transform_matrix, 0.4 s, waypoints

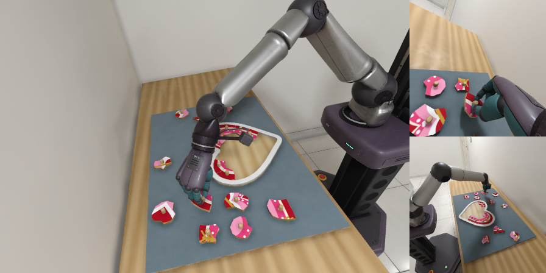R 670 184 75, 0 0 -100, 66 75 0, 0, tips 15 36 124, 16 59 126, 6 44 66, -10 41 58, -22 41 52. Base. Camera 673 514 561, -7 -76 -64, -98 18 -11
matrix: -0.755 0.656 -0.001 0.670 0.656 0.755 -0.002 0.184 0.000 -0.002 -1.000 0.075; gripper: 0.000; thumb: 0.015 0.036 0.124; index: 0.016 0.059 0.126; middle: 0.006 0.044 0.066; ring: -0.010 0.041 0.058; little: -0.022 0.041 0.052
base: 0.000 0.000 0.000

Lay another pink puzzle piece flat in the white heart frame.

matrix: -0.991 0.136 -0.001 0.584 0.136 0.991 0.007 0.126 0.002 0.007 -1.000 0.076; thumb: 0.016 0.045 0.123; index: 0.017 0.050 0.123; middle: 0.006 0.045 0.064; ring: -0.010 0.040 0.059; little: -0.021 0.040 0.052
